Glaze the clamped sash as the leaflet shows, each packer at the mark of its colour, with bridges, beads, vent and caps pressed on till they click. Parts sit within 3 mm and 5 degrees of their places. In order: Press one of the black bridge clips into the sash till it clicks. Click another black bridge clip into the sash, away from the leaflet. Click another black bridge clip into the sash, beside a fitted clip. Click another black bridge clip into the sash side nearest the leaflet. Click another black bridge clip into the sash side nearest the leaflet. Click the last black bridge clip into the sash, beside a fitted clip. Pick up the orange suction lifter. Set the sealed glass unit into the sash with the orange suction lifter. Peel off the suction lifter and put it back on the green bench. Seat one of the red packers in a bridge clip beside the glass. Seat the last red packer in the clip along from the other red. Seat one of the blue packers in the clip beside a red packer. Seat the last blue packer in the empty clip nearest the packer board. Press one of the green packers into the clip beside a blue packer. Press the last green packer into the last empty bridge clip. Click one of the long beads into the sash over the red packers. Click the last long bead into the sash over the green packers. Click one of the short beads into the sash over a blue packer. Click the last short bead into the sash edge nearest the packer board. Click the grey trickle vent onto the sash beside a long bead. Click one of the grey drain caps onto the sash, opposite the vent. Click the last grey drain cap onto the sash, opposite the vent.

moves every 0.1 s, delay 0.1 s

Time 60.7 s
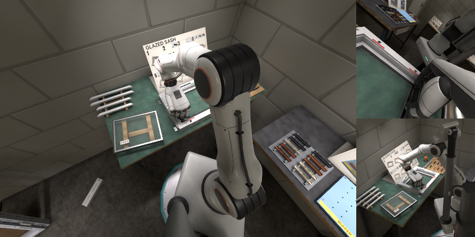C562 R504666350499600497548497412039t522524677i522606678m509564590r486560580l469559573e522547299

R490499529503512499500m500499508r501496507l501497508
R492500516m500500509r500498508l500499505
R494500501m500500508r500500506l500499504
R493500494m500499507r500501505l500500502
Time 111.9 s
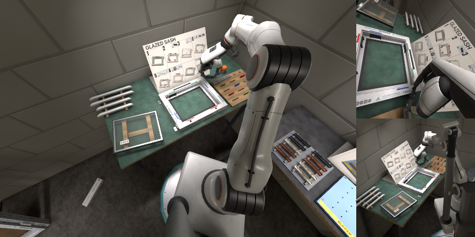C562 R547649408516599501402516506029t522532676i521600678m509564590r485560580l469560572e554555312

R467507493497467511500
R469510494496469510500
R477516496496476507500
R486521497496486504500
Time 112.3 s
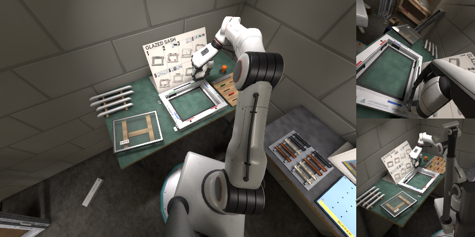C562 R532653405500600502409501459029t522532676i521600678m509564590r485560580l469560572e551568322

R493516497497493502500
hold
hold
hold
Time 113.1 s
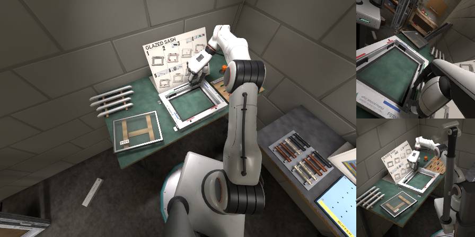C562 R529664404499600497413498451029t522532676i521600678m509564590r485560580l469560572e550576326

Rt500503500i500497500
R501501498t500499500i500501500r500499500
Ri500501500r500499500
R501500499t500498500i500502500
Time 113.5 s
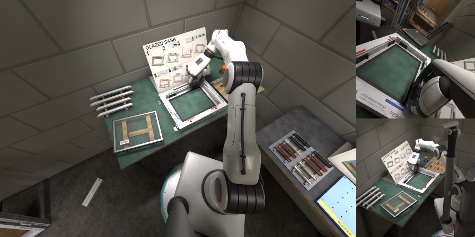C562 R529666404499600497413498451031t521530677i521601678m509564590r486560580l469560572e550576326

Rt500498500i500502500
Rt500496500i500503500
Rt500497500m500499503r500499502l500499502
Rm500499505l501498503
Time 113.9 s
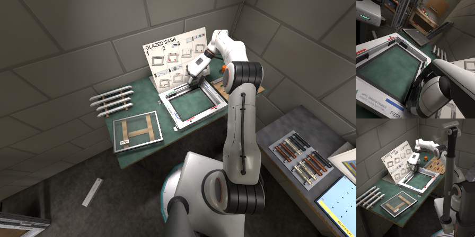C562 R529667404499600497413498451034t521528677i521604678m509564590r486560580l469559572e550576327

Rr500499503
R502499498r500500502l501500502
R506499491501500501500t500497500r500500502l500500502
R507499484502499501500l500500501
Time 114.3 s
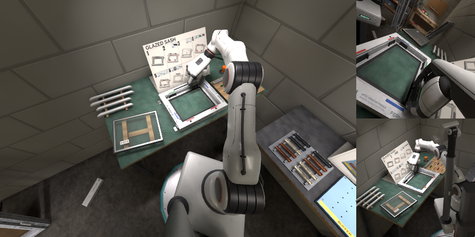C562 R530667404499600498413498451034t521528676i521605678m509563594r486559583l469558575e551574325

R491500478502496500500
R474501476502493498500t501497500
R476500486t501500500i500501500m500499505r500499503l501499503
R489498497t500501500m500499507l501498504
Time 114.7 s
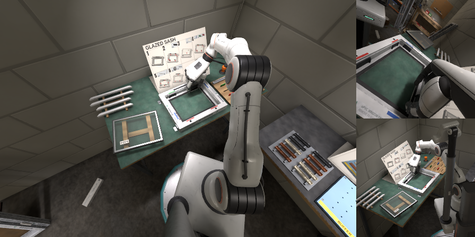C562 R524667396500600501416501445037t522525676i521605678m509563595r486559584l469558576e547565320

R497499505m499499508l501498504
R496500508m499500506r500500503l501498504
R495500508l501500502
R495499507m500500502r500500503l501500503
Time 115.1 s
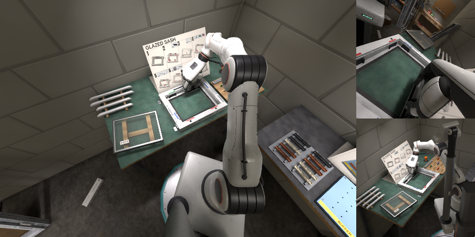C562 R521668398500600500416500445036t522526676i521606678m508562604r486557589l470555582e546569323

R497501505r500500503
R498503503t496500500r500500503l500500502
Rt494500500r500500503
Rt492499500
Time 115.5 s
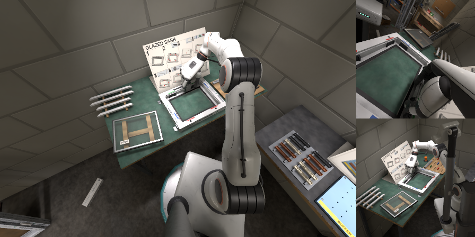C562 R520668400501600500416501446035t527528677i521606678m509562605r486558592l470555584e545570324

Rt491499500
Rt490499500
R500500499t489499500
R503493493t488499500
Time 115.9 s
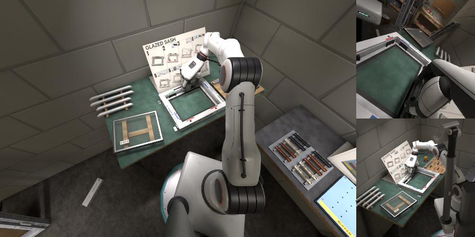C562 R520668400501600501415501447035t526528677i521606678m509562605r486557594l470555584e545570324

R508482488500499501500t488498500
R512466491500504500500t491499499
R518458495500512499500t497499500
R529469498500523498500t505500500
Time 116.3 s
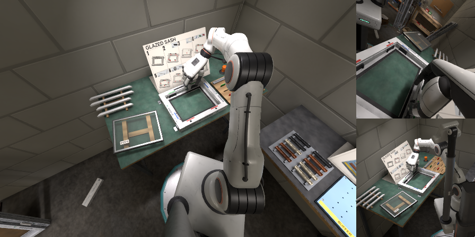C562 R525656397501600501411502454036t514526676i521606678m509562605r486557594l470555584e548560317

R539485500501531498500t507500500
R544494501501536497500t506501500
R545497501501537497500t503500500
R544498501501536497500
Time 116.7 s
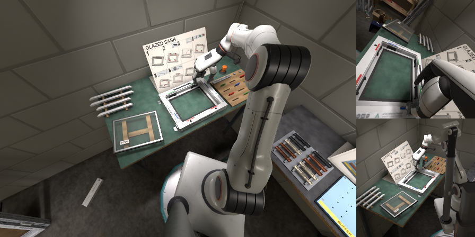C562 R543652398506600499400506504036t521526677i521606678m509562605r486557594l470555584e556550306

R544497501500536497500i500501500
R545497501500537496500
R545498501500536496500
R545498501499537496500
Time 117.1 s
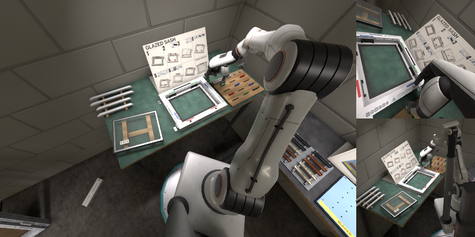C562 R563652398509599493418512556037t521526677i521607678m509562605r486557594l470555584e560544297

R545498502499536497500
R545497502499536497500
R546498501500536498500
R545498502501536498500
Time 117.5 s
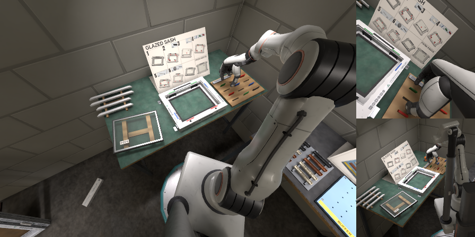C562 R582651399505599485461515591037t521526677i521607678m509562605r486557594l470555584e563541292

R546499501501536498500
R544499501501535499500
R543499500502534499500
R539500500503531497500
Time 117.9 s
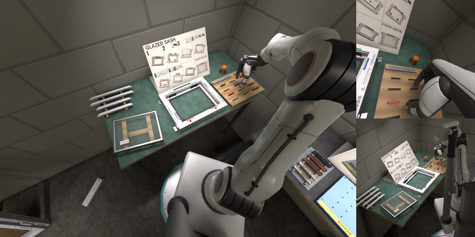C562 R601651400496599485513515598037t521526677i521607678m509562605r486557594l470555584e565540289

R535500500503529497500
R534500499504527497500t500499500
R533500499504526496500
R530501499504525495500
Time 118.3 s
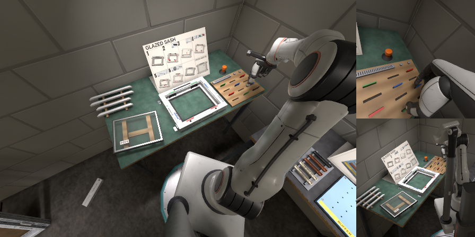C562 R616652400493599493553510584037t521526677i521607678m509562605r486557594l470555584e566540289

R529502500504524494500
R527505500503523494500
R526506500503523494500
R523511500503520494500
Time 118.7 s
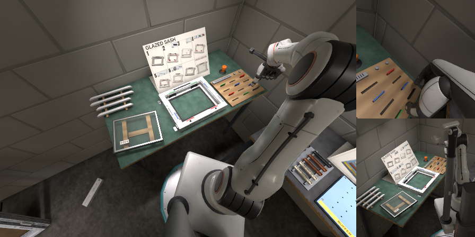C562 R629654401498600500580502560038t521525677i521607678m509562605r486557594l470555584e567542292

R516519500502513495500
R508522500501506497500
R502513500500502498500
hold
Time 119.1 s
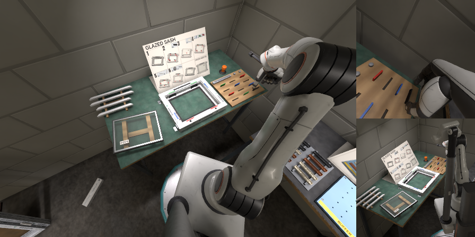C562 R633661401501600502587498549038t521525677i521607678m509562605r486557594l470555584e568546297

hold
hold
R500509498t500501500i500499500
R500518498
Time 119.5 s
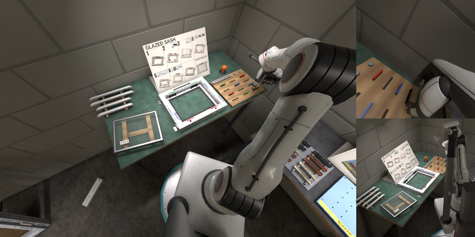C562 R633662401502600502587497550037t521525677i521607678m509562605r486557594l470555584e568546297

R500517498
R500509499
R500503499
Rt500503500i500497500
